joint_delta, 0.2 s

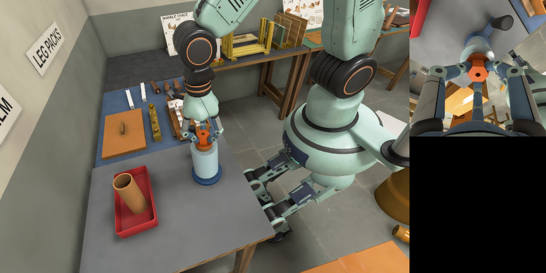R joints 0 4 118 0 47 168, 377 1 184, 0 0 -100, -98 -22 0, 28, tips 0 -22 145, 20 11 146, -19 11 145. Torso joints 145. Base. Camera 466 388 578, -17 -69 -71, -95 30 -7

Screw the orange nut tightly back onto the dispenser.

R500501497500502490486t500504498i494496497m505497498 B500500500
